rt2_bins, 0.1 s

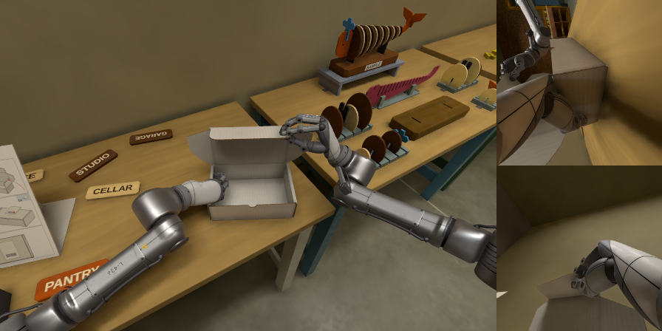R 616 -98 239, 19 98 -3, 16 0 99, 0, tips 17 42 134, 25 55 136, 5 54 134, -12 53 131. L 610 106 45, 85 2 -52, -2 100 0, 5, tips 17 -40 134, 24 -61 134, 7 -61 134, -11 -61 131. Base. Head 0 47. Camera 134 -1 637, 68 0 -73, -1 -100 0

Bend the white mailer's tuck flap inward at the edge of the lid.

0 129 128 130 128 142 128 255 128 128 128 128 128 128 128 128 128 128 128 128 128 128 128 128 128 128 255 128 128 128 128 128 128 128 128 128 128 128 128 128 128 128 128 128
